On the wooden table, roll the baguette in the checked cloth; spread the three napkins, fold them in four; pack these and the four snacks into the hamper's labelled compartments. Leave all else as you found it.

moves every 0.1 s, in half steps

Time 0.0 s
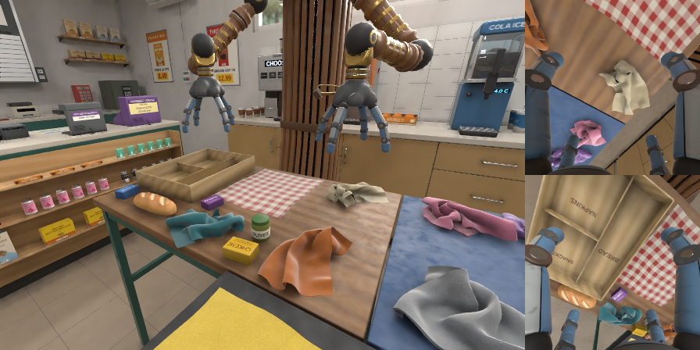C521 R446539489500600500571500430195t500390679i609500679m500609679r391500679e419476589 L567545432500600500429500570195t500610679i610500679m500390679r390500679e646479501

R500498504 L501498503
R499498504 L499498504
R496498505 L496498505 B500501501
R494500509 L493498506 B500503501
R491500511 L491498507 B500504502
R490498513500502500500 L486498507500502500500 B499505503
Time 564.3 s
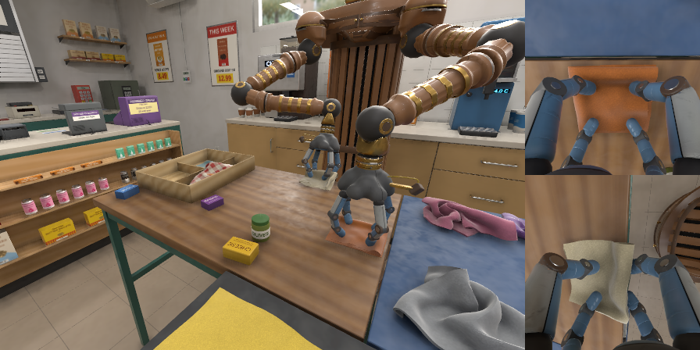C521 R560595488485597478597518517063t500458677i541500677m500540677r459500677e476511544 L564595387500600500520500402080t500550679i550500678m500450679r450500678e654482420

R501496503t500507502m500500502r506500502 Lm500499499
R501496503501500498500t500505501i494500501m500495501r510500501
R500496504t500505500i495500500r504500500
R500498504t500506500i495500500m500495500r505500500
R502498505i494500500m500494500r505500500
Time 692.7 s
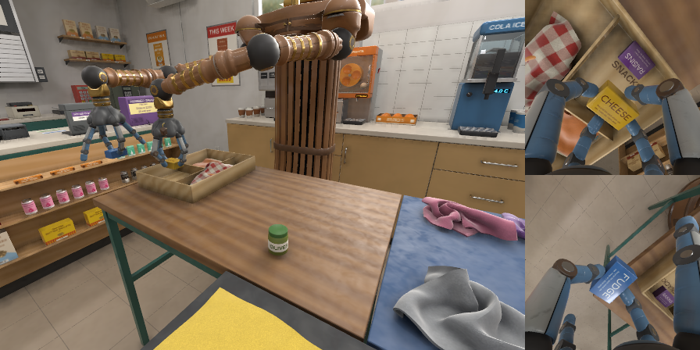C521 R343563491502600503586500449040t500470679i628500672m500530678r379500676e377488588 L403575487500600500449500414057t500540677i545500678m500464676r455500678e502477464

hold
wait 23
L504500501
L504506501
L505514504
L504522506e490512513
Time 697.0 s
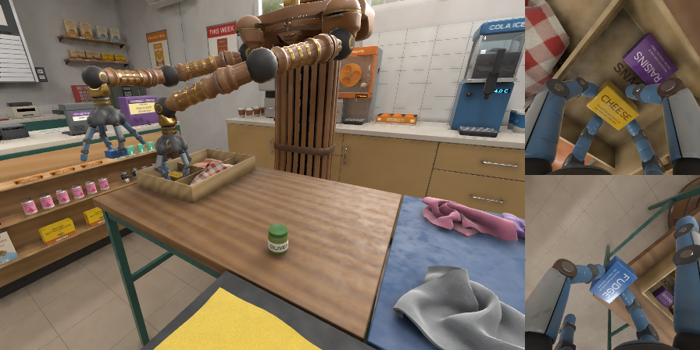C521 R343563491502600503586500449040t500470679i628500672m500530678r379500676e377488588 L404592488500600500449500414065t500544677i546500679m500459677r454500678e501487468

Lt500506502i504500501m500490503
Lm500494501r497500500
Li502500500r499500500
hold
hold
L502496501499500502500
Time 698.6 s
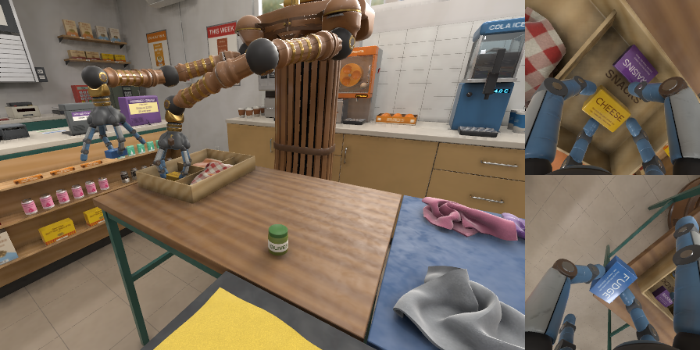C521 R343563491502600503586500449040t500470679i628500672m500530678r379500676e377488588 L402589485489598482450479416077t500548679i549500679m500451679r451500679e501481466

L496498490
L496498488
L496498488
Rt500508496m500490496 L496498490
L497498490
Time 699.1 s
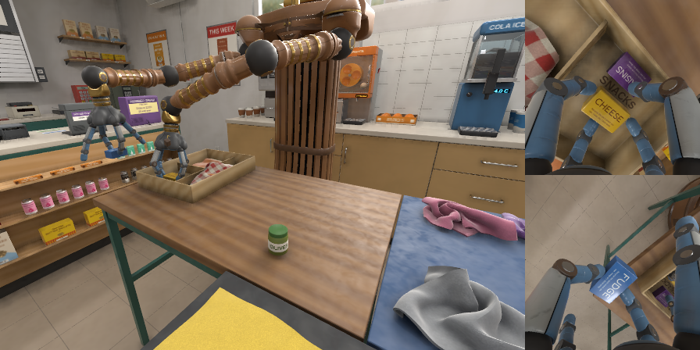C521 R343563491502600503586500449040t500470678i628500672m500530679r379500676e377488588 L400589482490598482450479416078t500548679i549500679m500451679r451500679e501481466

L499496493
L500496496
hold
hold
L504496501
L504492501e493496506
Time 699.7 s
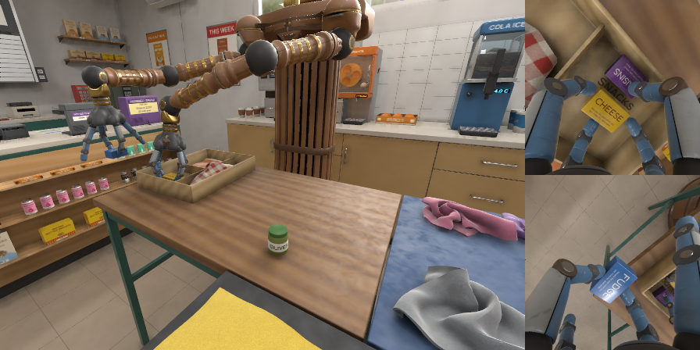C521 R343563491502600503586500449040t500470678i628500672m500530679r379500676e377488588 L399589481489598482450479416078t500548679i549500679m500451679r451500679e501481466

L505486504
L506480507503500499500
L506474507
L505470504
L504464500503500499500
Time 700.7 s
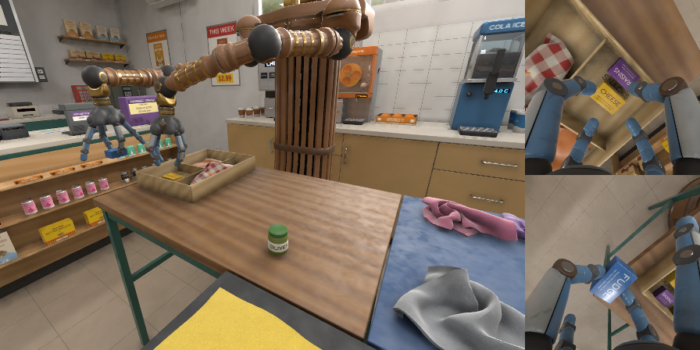C521 R342563491502600503586500449040t500470678i628500672m500530679r379500676e377488588 L402572480493599488449486415078t500548679i549500679m500451679r451500679e504471461

L522478478505500498500e514494486
L529482471
L537484461503500499500
Rt500507497m500488495 L546488456i499500500m500501500
L553486448503498499500
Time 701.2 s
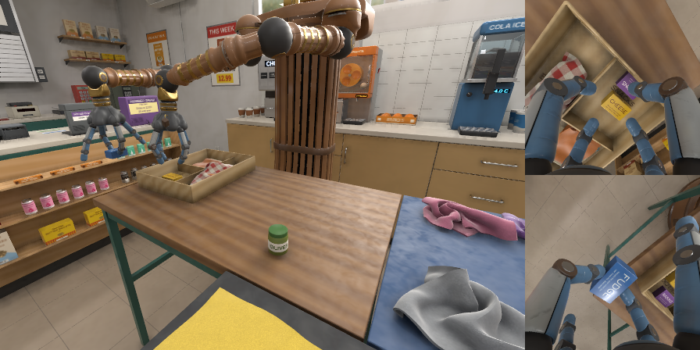C521 R343563491502600503586500449040t500470678i628500672m500530679r379500676e377488588 L410567471494599491449489415078t500548679i549500679m500451679r451500679e513469453

L557486443503500497500e546490465
L563488439e546490465
L567490434e556494462
R512496503 L571490430503498497500e560498464
R522494504 L574488428e561496466
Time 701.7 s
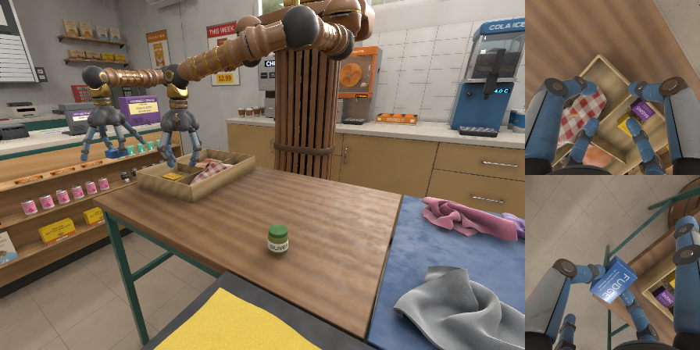C521 R343563491502600503586500449040t500470678i628500672m500530679r379500676e377488588 L427565453496600493449492414077t500548679i548500679m500452679r451500679e530465441

R539498509500502500500 L577492427503500499500
R553498513 L577494427503500499500t500499500r501500500e566502470
R566498513500502500500 L577494427e562496475
R572500514 L575494427503500497500e560496479
R572502514500502500500 L571494430
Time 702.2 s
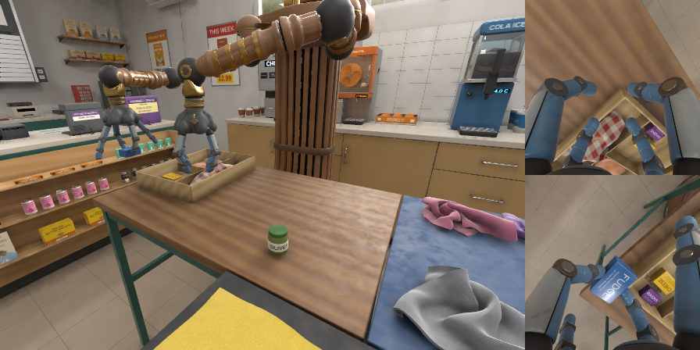C521 R358563493501600502585501448040t500470678i628500672m500530679r379500676e377492595 L447563432497600495449494414076t500547679i548500679m500452679r452500679e550463432

R569504515501504498500 L570498433
R566500512e503508508 L566496438501500498500e550502488
R565502511501502498500 L562498441503500499500i499500500m500501500r501500500e540498490
R560502511500502500500 L562498443503500499500
R560504511498502499500 L561500445501500498500
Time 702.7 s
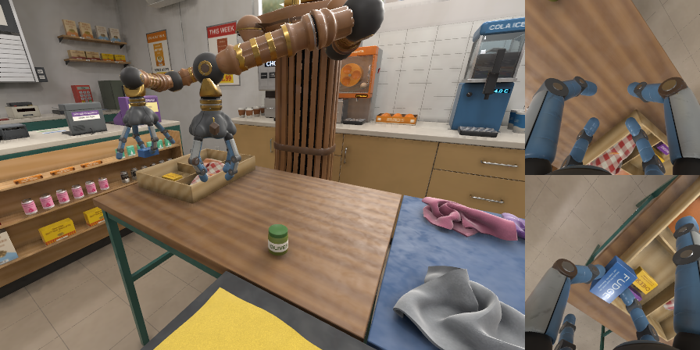C521 R376564497501600502584501445040t500470678i628500672m500530679r379500676e377495600 L465563414498600497449497414075t500547679i548500679m500452679r453500679e567463428

R556502510499502497500 L559500444
R553504508501504498500 L562502443e536504495
R551504508 L564502444501500498500e534500496
R551504508500502500500 L562502443t500499500i499500500e535510499
R546506508 L558504446m500501500e529510499
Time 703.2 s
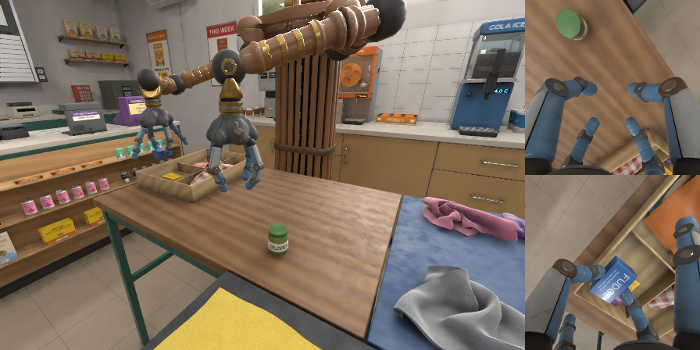C521 R390566498501600501582500443040t500470678i628500672m500530679r379500676e379500602 L481564398499600498449498414075t500547679i547500679m500453679r453500679e579464427

R545508507 L560506448e527508498
R541510506e506512491 L557504450500500500500e523512501
R539514505e506508491 L552504452503500499500e519514501
R535518505e507512492 L548506455r501500500e513512501
R534522507 L546510460e513518501
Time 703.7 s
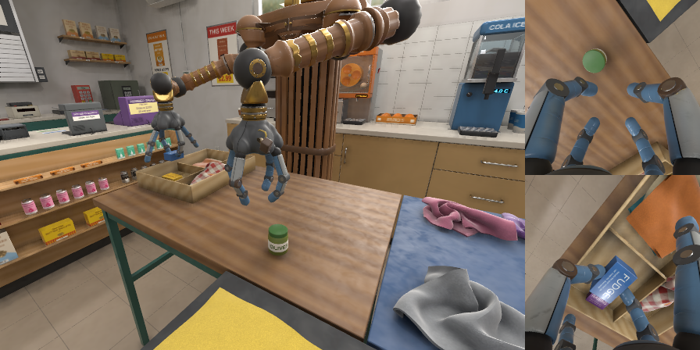C521 R400570500501600501582500443040t500470678i628500672m500530679r379500676e380503601 L495565385499600500449499414073t500546679i546500679m500454679r453500679e587465427

R528518505 L539508466e508510501
R523518503 L535508471
R516512502 L529510475
R510508502 L525516480
L523520481
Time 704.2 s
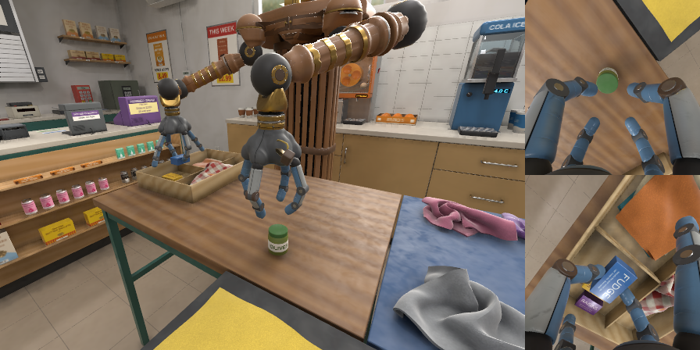C521 R406575500501600501582500443040t500470678i628500672m500530679r379500676e382506601 L505569375500600500449500414073t500546679i546500679m500454679r454500679e591468427

L519526484
L515526489
L511522494500500500500
L508516497
L503508499
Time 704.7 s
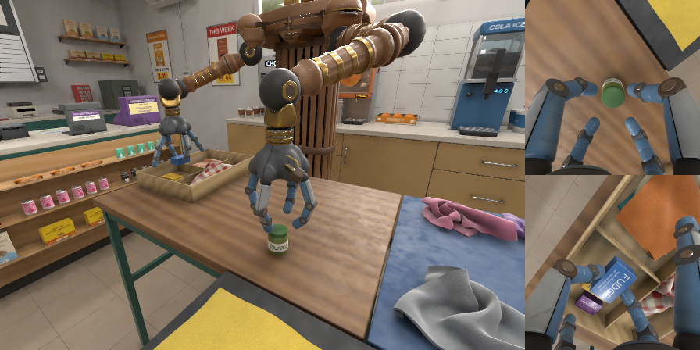C521 R406575500501600501582500443040t500470678i628500672m500530679r379500676e382506601 L508576372500600500449500414073t500546679i546500679m500454679r454500679e592473428

L502502501
hold
hold
hold
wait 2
L499498504
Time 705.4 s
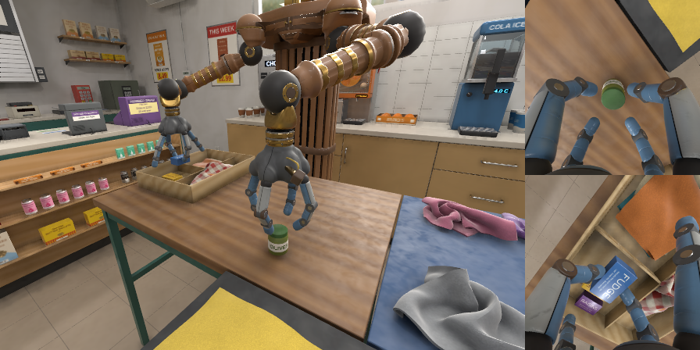C521 R406575500501600501582500443040t500470678i628500672m500530679r379500676e382506601 L508577372500600500449500414073t500546679i546500679m500454679r454500679e592473428

R499500502
hold
R501498503500502500500
hold
R501498503t500506498
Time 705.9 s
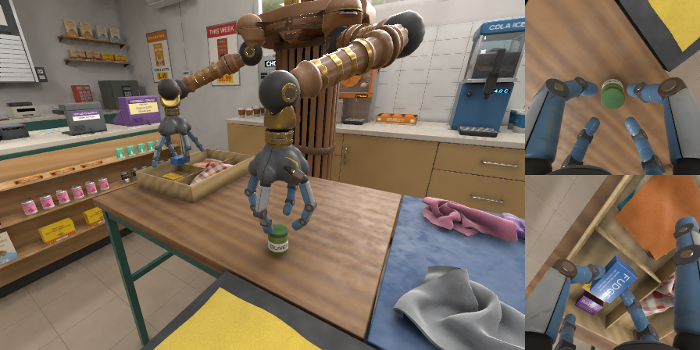C521 R406575500501600501582500442040t500470678i628500672m500530679r379500676e382506601 L508577372500600500449500414073t500546679i546500679m500454679r454500679e591473428

R501502503t500505498m500489495 L501502503
R501508503t500504498m500490496 L501506503t500499500i499500500m500501500r501500500
R502514501m500492496 L503512503t500496499i495500499m500504499r504500499
R502522501499502502500 L503516503t500498500i498500500m500501500r501500500
R502526501r499500499 L503520503t500498499i497500499m500503499r503500499
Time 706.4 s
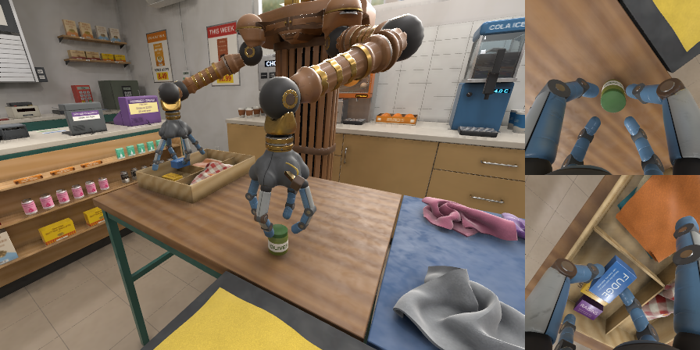C521 R406579500501600501581500441041t500469679i628500672m500529678r379500676e382508601 L508580372500600500449500414068t500544679i544500679m500456678r456500678e591475428

R501528503498502499500i501500499m501494497 L503522503t500500501i500500501m500501501r500500501
R501526503498504499500 L503522503t500498499i497500499m500503499r503500499
R501522503r501500500 L501520503t500499501i499500501m500500501r501500501
R501520503i498500501m500493497 L501518503t500498499i497500499m500502499r503500499
R501520503499500502500 L501518503t500497499i495500499m500505499r505500499
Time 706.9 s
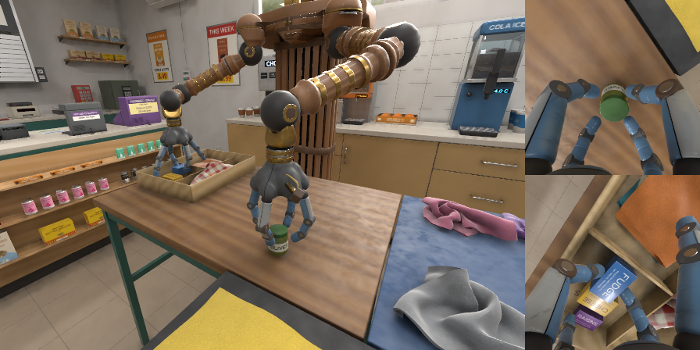C521 R406586500501600501580500440041t500469679i628500671m501529678r380500675e384512602 L509586372500600500449500414065t500542679i542500679m500457678r458500679e590479428

R502518501i497500501 L501514503t500499500i499500500m500501500r501500500
R502514501i497500501 L501510503t500497499i496500499m500503499r504500499e485506500
R501510503i497500501 L500506500t500501501i502500501m500498501r498500501
R501508503i496500502r499500499
R502506501 L501498503i503500501
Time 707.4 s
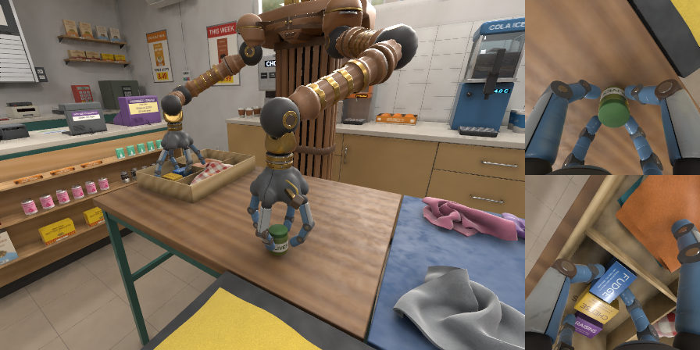C521 R406590500500600501580500440041t500469679i622500674m501529678r380500675e385514602 L508589372500600500449500414063t500541679i540500679m500459678r460500678e589481429

R502502501
hold
Rt500504498m499495498 Lt500497500i497500500m500502500r502500500
Rt500501499m500498499 Lt500495500i495500500m500504500r504500500
Rt500499500i501500500m500501500 Lt500495500i495500500r505500500
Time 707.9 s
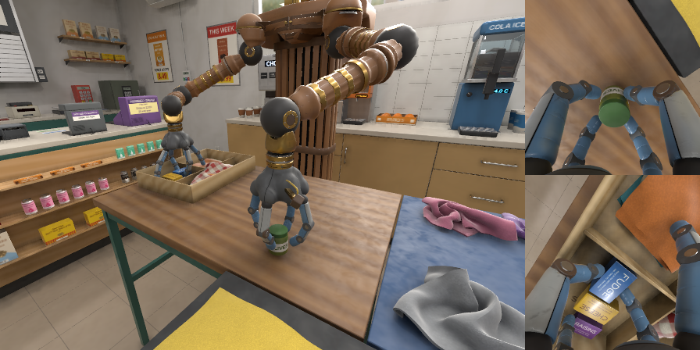C521 R406591500500600500580500440042t500468679i621500674m500530678r379500674e385514602 L509589372500600500449500414057t500538679i538500679m500461678r461500679e589481429

Rt500499500 Lt500495500i495500500m500504500r505500500
Rt500498500m500502500 Li496500500m500504500r505500500
Rt500497500i499500500m500502500 Lt500501500m500504500r503500500
Rt500497500m500503500 Lt500498499i497500499m500502499r502500499
Ri510500494m500504500r490500494 Lt500495498i494500497m500505498r506500497
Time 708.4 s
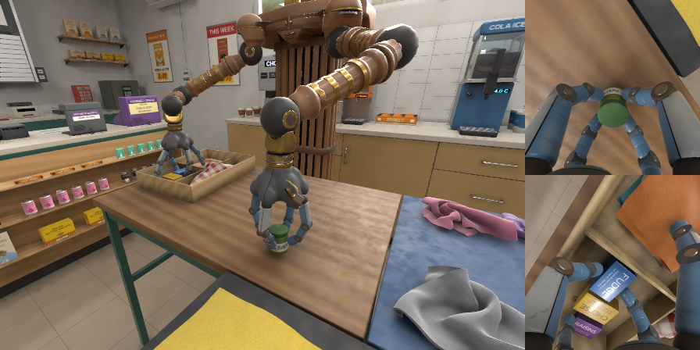C521 R406591500500600500580500440049t500464679i621500674m500533678r379500674e385514602 L509589372500600500449500414049t500535679i533500679m500466678r466500679e589481429

Ri516500490r485500491 Lt500494498i494500497
Ri518500488r485500491 Li494500497m500504498r506500497
Ri514500490r488500492 Lr506501498
Ri510500492r490500493
Rr491500493 Lm500503499
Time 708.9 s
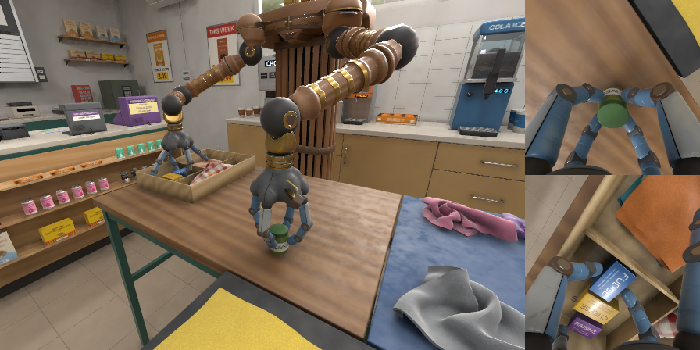C521 R406591500500600500580500440052t500464679i644500660m500536678r358500661e385514602 L509589372500600500449500414046t500533678i532500678m500467677r467500678e589481429

Li495501498
Ri504500496
hold
R499498502i505500496
R499494502i503500497 L501494503
R501486503i503500497 L501492503
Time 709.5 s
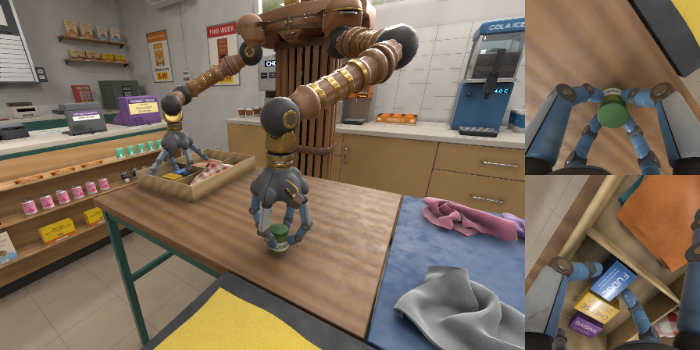C521 R406590500500600500580500440052t500464679i645500659m500536678r354500658e385514602 L509589372500600500449500414046t500533678i532500678m500467677r467500678e589481429

R501480503 L501488503
R501476503 L501486503
R502470501t500499500m500501500 L501484503
R500464500 L501482503
R499462502t500498500m500503500e489478489 L501482503
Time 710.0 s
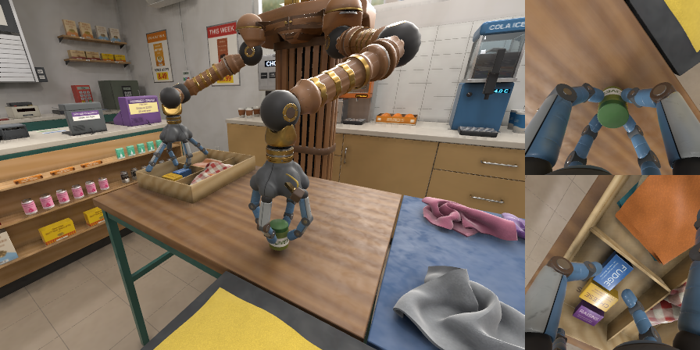C521 R406582500500600500580500440053t500463679i646500657m500536678r354500658e384511602 L509585372500600500449500414046t500533678i532500678m500467677r467500678e590479428

R500458504t500498500 L499484504500498500500
R499452504t500497500m500503500 L498482506500496500500
R497454503 L497480507500496500500
R499460504t500497500m500503500 L496480509500496500500
R499464508500498500500t500497500m500503500 L494480510
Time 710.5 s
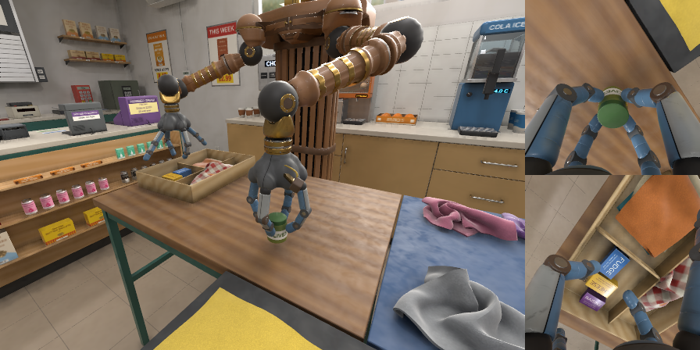C521 R405570501500600500580500440062t500459679i646500657m500540678r354500658e381505602 L507581374500600500452500412046t500533678i532500678m500467677r467500678e591477428

R497468514500496500500m500503500 L493478512500498500500e488488497
R494472519500494500500t500496500m500504500 L492480514500496500500e488488497
R494474526t500497500 L493482512
R494476532500496500500t500495500m500505500 L496486509
R493476538500494500500t500497500m500503500 L498490506
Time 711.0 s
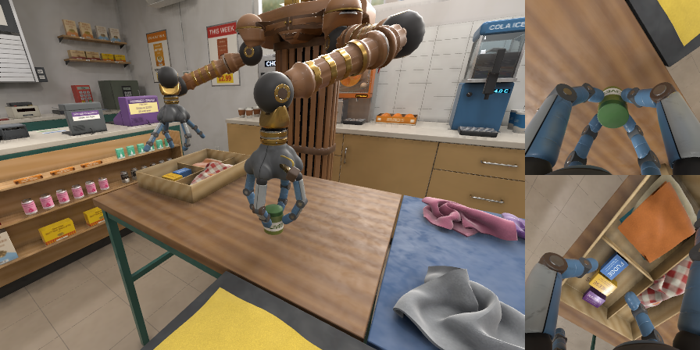C521 R404563507500600500583500444073t500453679i646500657m500546679r354500658e380502608 L505577376500600500453500412046t500533678i532500678m500467677r467500678e591473428

R494478543501494498500t500495500m500506500
R493478545501496498500t500497500m500503500 L501496503
R490480546500496500500t500495500m500506500e496482537
R492480546502496501500t500497500m500503500e496482537
R493480549502494501500t500495500m500506500
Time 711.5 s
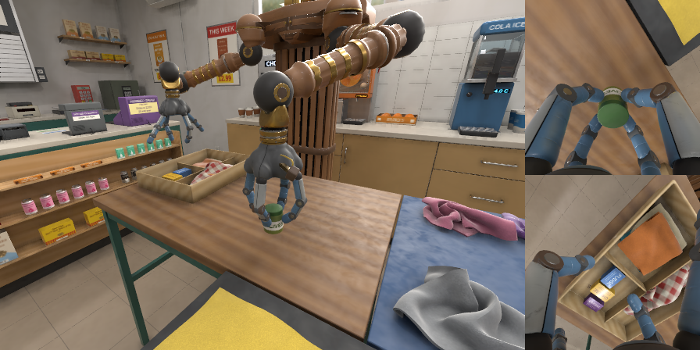C521 R401558519500600500585500448085t500447679i646500657m500552679r354500658e379498620 L505577376500600500453500412046t500533678i532500678m500467677r467500678e591473428

R493482549500494500500t500498500m500503500
R494482547500496500500t500495500m500506500
R493482545500496500500t500497500m500503500
R494482541501494498500t500494500m500506500
R495484539503494499500t500497500m500502500
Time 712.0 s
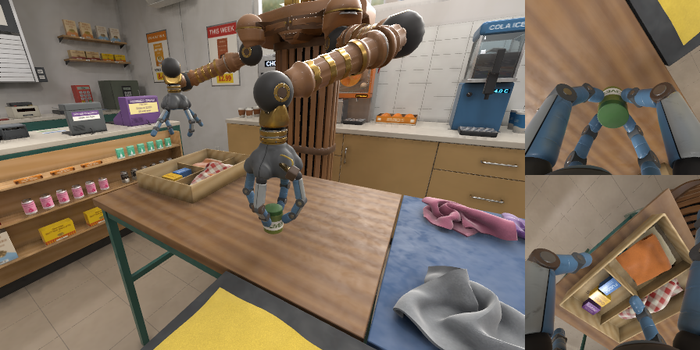C521 R399553532500600499588500453099t500441679i646500657m500559679r354500658e381496633 L505577376500600500453500412046t500533678i532500678m500467677r467500678e591473428

R493484538502494501500t500494500m500506500 Li496501499m500504499
R496482537500494500500t500498500m500503500
R496482537500494500500t500494500m500506500
R496484537500494500500t500498500m500503500e504478527
R497484535500492500500t500494500m500506500e500460528
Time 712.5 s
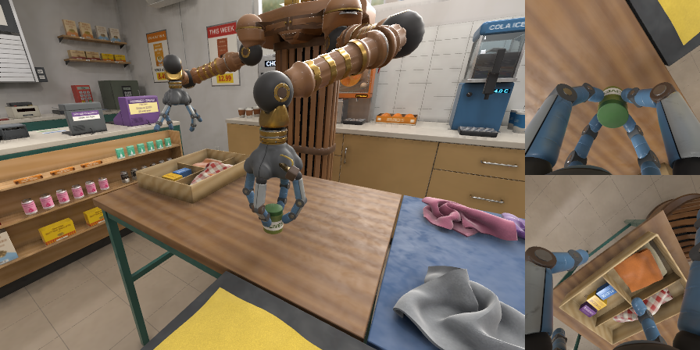C521 R398549542500600499591500458110t500435679i646500657m500565679r354500658e383492644 L505577376500600500453500412046t500533678i533500678m500467677r467500678e591473428

R496484537500492500500t500498500m500503500e499446530
R498486538501494498500t500494500m500507500e503458536
R498486538501494498500t500498500m500503500
R498486538500494500500t500493500m500506500
R497486535500494500500t500497500m500502500
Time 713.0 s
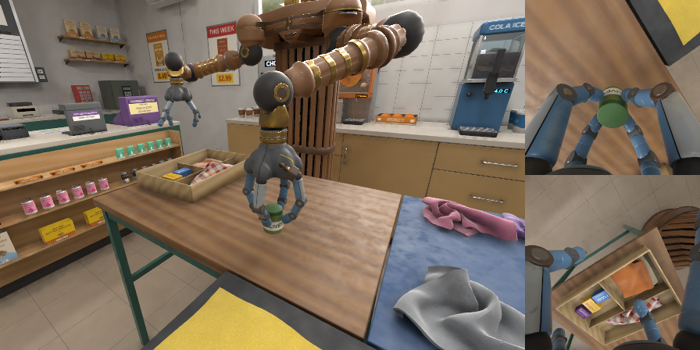C521 R397545552500600499593500464124t500428679i646500657m500572679r354500658e385483655 L505577376500600500453500412046t500533678i533500678m500467677r467500678e591473428

R497488533500494500500t500494500m500506500
R499490530502494501500t500498500m500503500
R501492520t500496500m500504500
R500496511500498500500t500498500
R500498504
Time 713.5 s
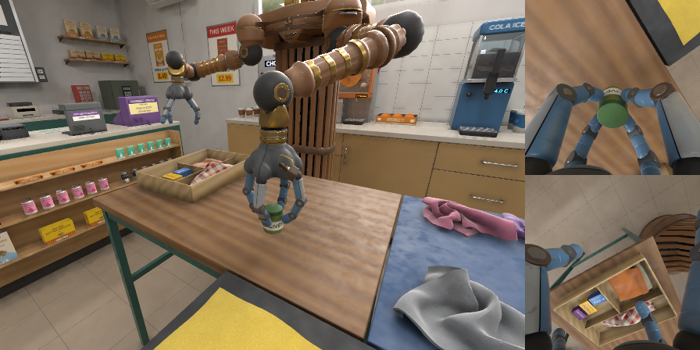C521 R396543557500600500595500468134t500423679i646500657m500576679r354500658e389481661 L505577376500600500453500412046t500533678i533500678m500467677r467500678e591473428

R503498503
L501498503500498500500
hold
L502496501
hold
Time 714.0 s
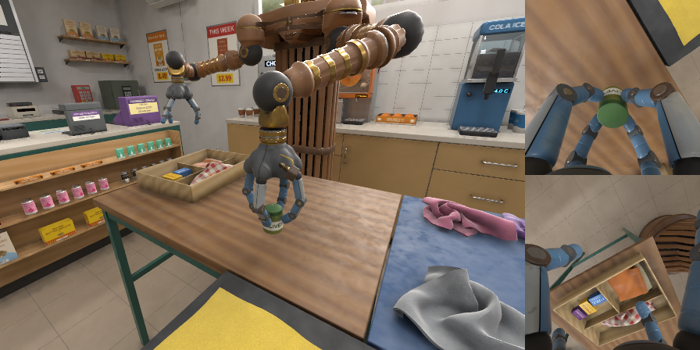C521 R396543557500600500595500468134t500423679i646500657m500576679r354500658e389481662 L505577376500600500454500411046t500533678i533500678m500467677r467500678e591473428

R502498501
L501496503
L500494506
L495488513500498500500
L489482522500496500500
L484476528500496500500
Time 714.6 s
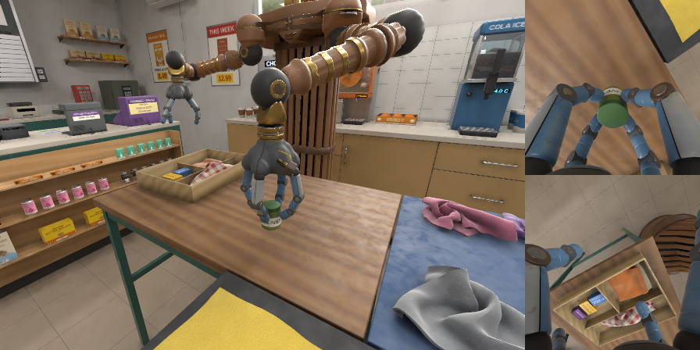C521 R396543557500600500595500468134t500423679i646500657m500576679r354500658e389481662 L504575379500600500455500411046t500533678i533500678m500467677r467500678e591472427

L481472531500494500500e490482498
L477472536500494500500e488484497
L476474538500494500500e484484498
L476478538502494501500
L474480537502494501500
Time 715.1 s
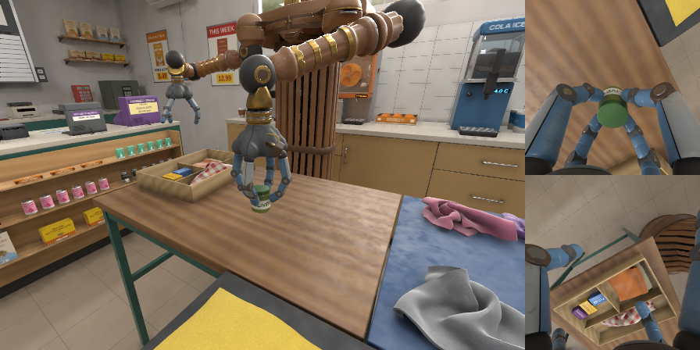C521 R396543557500600500595500468134t500423679i646500657m500577679r354500658e389480662 L498568387500600499460499408046t500533678i533500678m500467677r467500678e590467427

L474490543502492501500
L472490543500490500500
L469492546500490500500e477492499
L468492547500492500500
L467492549500492500500
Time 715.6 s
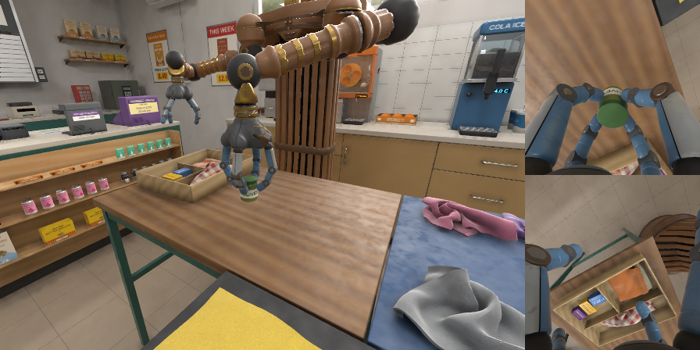C521 R396543557500600500595500468134t500423679i646500657m500577679r354500658e389481662 L488566400500600499468499405046t500533678i533500678m500467677r467500678e585465427

L465492550502490501500
L464492552502490501500e468498500
L463494554500490500500e461496501
L461494555500490500500e461500501
L460494557502490501500e458498503
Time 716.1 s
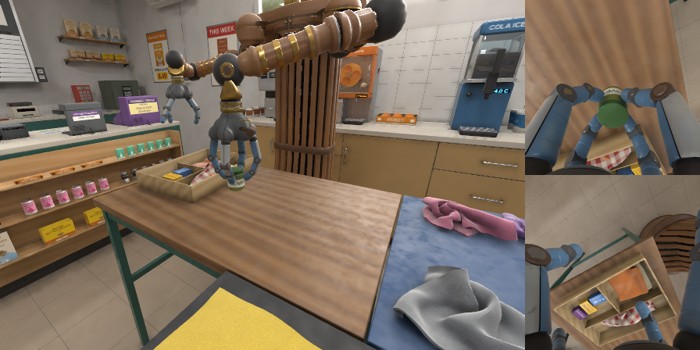C521 R396543557500600500595500468134t500423679i646500657m500577679r354500658e389481662 L477564415500600500478500402046t500533678i533500678m500467677r467500678e577464427

L462496558502490501500
L458490556500490500500
L460496557500490500500t500496498m500505497r505502498
L459496559500490500500e452504507
L460494557500490500500e454500507
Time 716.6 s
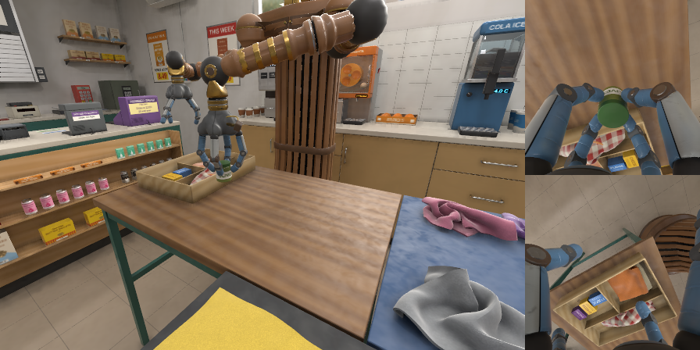C521 R396543557500600500595500468134t500423679i646500657m500577679r354500658e389481661 L465564431501600500488500401046t500534678i533500678m500468677r467500678e566464428

L460494557501492503500e451502508
L460496557501492503500m500503499r505501498
L461496555500490500500
L461496555500490500500
L461496555500490500500e446504515
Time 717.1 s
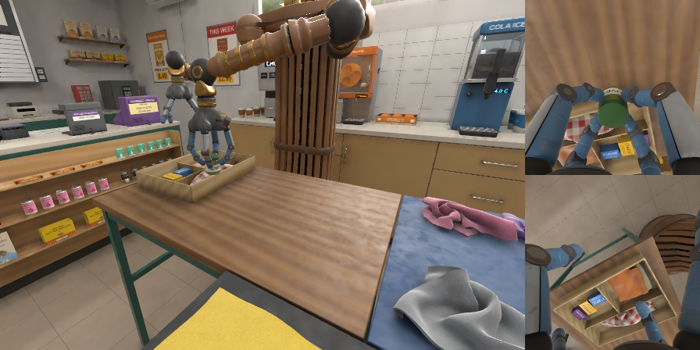C521 R396543557500600500595500468134t500423679i646500657m500577679r354500658e389481661 L455563445500600500496500400046t500534678i533500678m500468677r467500678e553465431

L462496552500490500500e448504516
L463496550499490502500e450506517
L465498549501490503500e455504516
L465498549502492501500
L465498549500492500500
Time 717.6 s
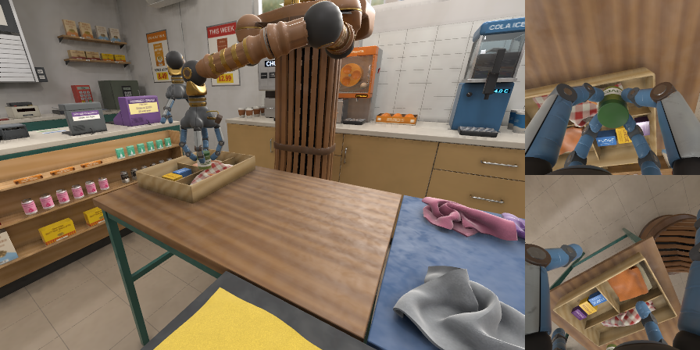C521 R396543557500600500595500468134t500423679i646500657m500577679r354500658e388481661 L443563461500600500507500400046t500534678i533500678m500468677r467500678e541466436

L465498550499492502500
L463498550499492502500
L463500550500494500500e448504527
L463500550500494500500e448504529
L464500548499492502500e452510528
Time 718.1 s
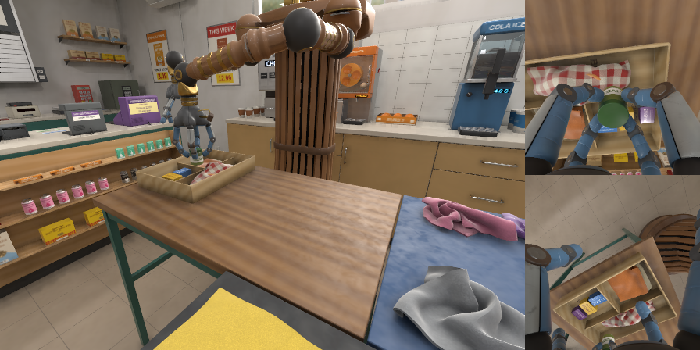C521 R396543557500600500595500468134t500423679i646500657m500577679r354500658e388481661 L432564475500600500514500401046t500534678i533500678m500468677r467500678e528467442

L467502545499492502500e457512528
L470502542500492500500e456510530
L474504539502492501500e462506526
L476504533501494503500e467510523
L481502527499494502500e470510522
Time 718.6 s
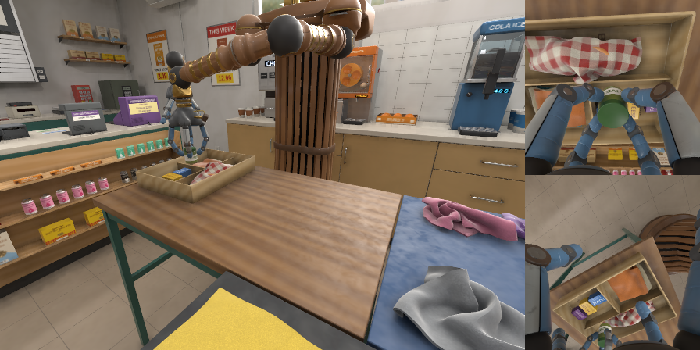C521 R396543557500600500595500468134t500423679i646500657m500577679r354500658e388481661 L423565486500600500521500402046t500534678i533500678m500468677r467500678e517469449

L487504523499494502500
L492514520
L492520514
L493528512
L496532509
